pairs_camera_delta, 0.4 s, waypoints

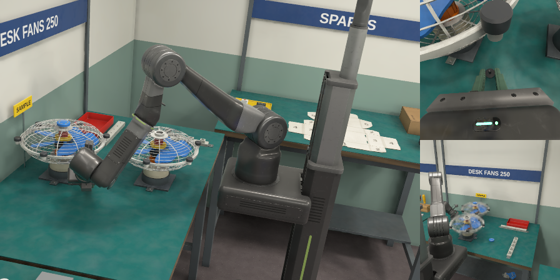R -404 146 1690, -20 35 91, 98 0 21, 21. Base. Camera 865, 12 -91 -39

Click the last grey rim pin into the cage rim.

position x=+26 y=-5 z=-58 rotation rx=-17.4 ry=+2.4 rz=-17.0 grip=-21 | base forward=+0 left=+0 turn_left=+0.0
